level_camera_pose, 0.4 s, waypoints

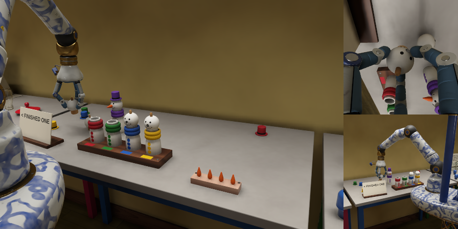R -384 267 978, -6 100 0, 90 6 43, 39, tips 0 -27 146, 23 13 146, -26 15 146. Base. Camera 392, -1 31 95, 100 4 0
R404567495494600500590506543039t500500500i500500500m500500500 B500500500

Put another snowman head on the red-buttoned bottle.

R409562487498600500551501586026t500519491i474486486m528484486 B500501500
